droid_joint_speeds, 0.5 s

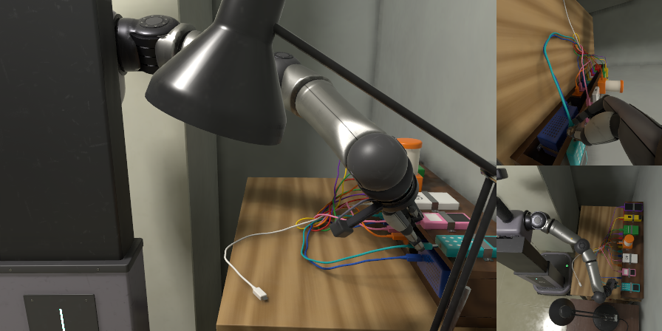R joints 117 116 -104 50 -48 102 7, -239 -599 105, -5 -57 -82, 100 -8 0, 0, tips 12 33 105, 14 49 106, 6 38 54, -8 35 48. Torso joints 828. Base. Camera -808 -349 392, 96 1 -28, 0 -100 -1

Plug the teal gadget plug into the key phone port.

[-0.01, 0.03, 0.01, -0.10, 0.01, -0.04, 0.05, 1.00, 0.000, 0.000, 0.000, 0.000, 0.000, 0.000, 0.000, 0.000, 0.000, 0.000, 0.000, 0.000, 0.000, 0.000, 0.000, 0.000]
